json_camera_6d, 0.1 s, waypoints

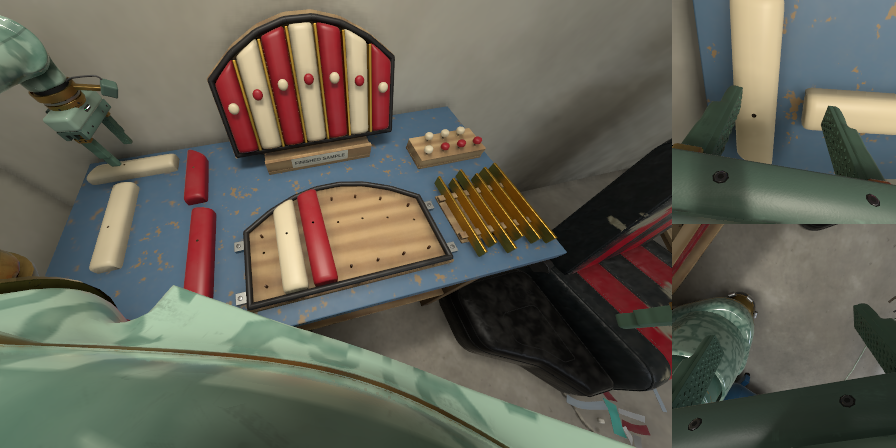R 509 165 336, 1 49 87, 95 26 -16, 110. L -530 -181 548, 0 50 87, 10 86 -50, 68. Base. Head 17 60. Camera 478, 0 -50 -87
{"right": {"position": [0.509, 0.165, 0.336], "rotation": [0.303, -0.830, 0.468, 0.953, 0.260, -0.155], "gripper": 0.110}, "left": {"position": [-0.530, -0.181, 0.548], "rotation": [0.995, -0.090, 0.049, 0.103, 0.863, -0.495], "gripper": 0.068}, "base": [0.000, 0.000, 0.000], "head": [0.301, 1.050]}

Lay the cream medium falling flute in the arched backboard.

{"right": {"position": [0.509, 0.165, 0.336], "rotation": [0.297, -0.828, 0.475, 0.955, 0.262, -0.141], "gripper": 0.110}, "left": {"position": [-0.576, -0.185, 0.573], "rotation": [0.984, -0.151, 0.095, 0.179, 0.854, -0.489], "gripper": 0.068}, "base": [0.000, 0.000, 0.000], "head": [0.295, 1.050]}
